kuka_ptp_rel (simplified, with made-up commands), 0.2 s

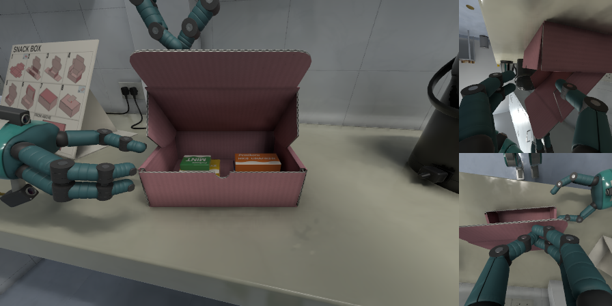R joints 129 24 -106 70 137 -79 -30, 445 60 237, -7 1 -100, 2 100 1, 0, tips 0 -3 144, 12 2 146, -12 3 145. L joints 52 81 -72 114 -3 26 -22, 407 138 98, 24 -92 -31, 97 25 1, 65, tips 0 42 146, 12 -41 146, -12 -41 147. Torso joints 489. Base. Head 0 27. Camera 199 0 216, 89 0 -46, 0 -100 0

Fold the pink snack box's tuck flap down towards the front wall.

R: PTP_REL {A1 0.36, A2 0.80, A3 0.31, A4 3.07, A5 -0.43, A6 1.28, A7 1.33}
R: GRIP(0.3)
L: PTP_REL {A1 0.75, A2 -2.94, A3 -0.88, A4 0.61, A5 -1.06, A6 -3.52, A7 0.54}
L: GRIP(65.7)
